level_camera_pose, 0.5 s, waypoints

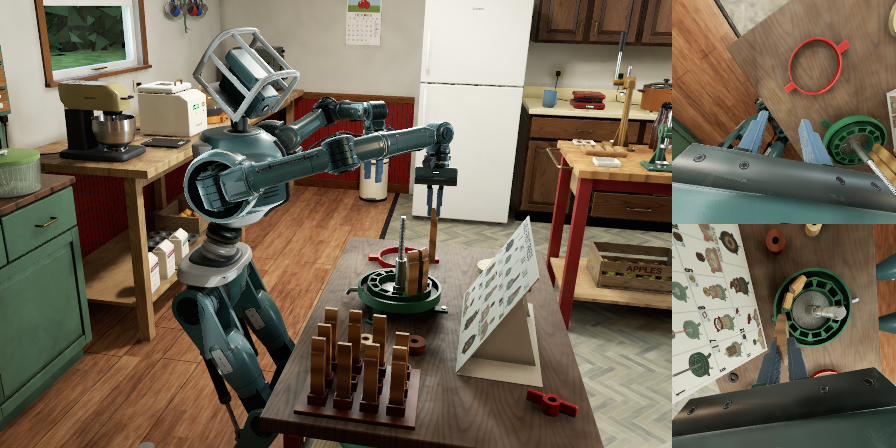R 273 520 1562, -2 98 -20, -98 2 20, 11. L 128 518 1894, 1 100 0, 59 -1 -81, 44. Base. Camera 799, 1 34 94, 100 -2 0
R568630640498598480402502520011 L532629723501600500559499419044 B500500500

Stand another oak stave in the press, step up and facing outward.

R569642641498598480402502519000
